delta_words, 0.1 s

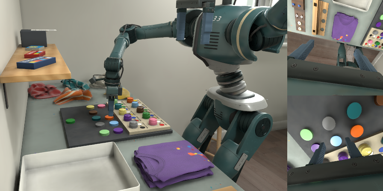R -138 409 1080, -6 100 0, -16 -1 99, 55. L 128 51 694, 0 100 0, -36 0 93, 110. Base. Camera 1213, 1 30 96, 100 -2 0

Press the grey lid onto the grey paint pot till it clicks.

R left 34 down 16 near 12 tipright 3 L right 0 B500500500
